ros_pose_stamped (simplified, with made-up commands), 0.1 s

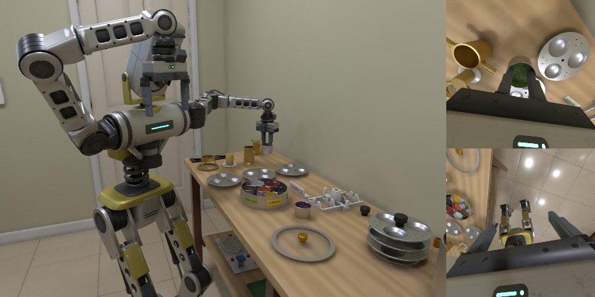R 317 -126 433, 0 0 -100, 0 -100 0, 110. L 121 663 125, 1 1 -100, 100 -6 0, 30. Base. Camera 959 -643 557, -63 72 -28, 76 65 -2
right_pose: {position: {x: 0.3173, y: -0.1259, z: 0.4326}, orientation: {x: 1.000, y: 0.000, z: 0.000, w: 0.000}}
right_gripper: {position: 0.1100}
left_pose: {position: {x: 0.1212, y: 0.6634, z: 0.1250}, orientation: {x: -0.728, y: -0.686, z: -0.004, w: 0.000}}
left_gripper: {position: 0.0298}
base: {forward: 0.0000, left: 0.0000, turn_left: 0.000}

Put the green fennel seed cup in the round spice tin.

right_pose: {position: {x: 0.3176, y: -0.1259, z: 0.4325}, orientation: {x: 1.000, y: 0.000, z: 0.000, w: 0.000}}
left_pose: {position: {x: 0.1462, y: 0.6145, z: 0.1281}, orientation: {x: -0.737, y: -0.676, z: -0.001, w: 0.000}}
left_gripper: {position: 0.0342}
